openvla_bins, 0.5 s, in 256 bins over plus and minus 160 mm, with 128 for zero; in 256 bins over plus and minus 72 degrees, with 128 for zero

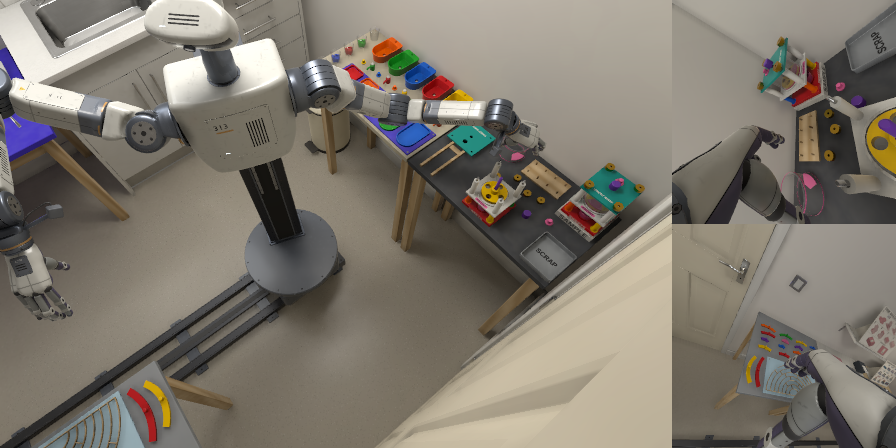R -621 150 950, 6 47 88, 30 83 -46, 96, tips 15 -12 123, 21 106 124, 4 106 125, -13 107 122, -28 104 102. L 597 -248 1353, 19 14 97, -95 -23 21, 96, tips 15 12 123, 23 -105 124, 6 -106 126, -10 -40 66, -21 -39 59. Base. Camera 1276, -6 -47 -88

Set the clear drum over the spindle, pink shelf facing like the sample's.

128 128 128 128 128 128 255 128 128 128 128 128 128 128 128 128 128 128 128 128 128 128 157 93 186 108 112 107 255 128 128 128 128 128 128 128 128 128 128 128 128 128 128 128 128 128 128
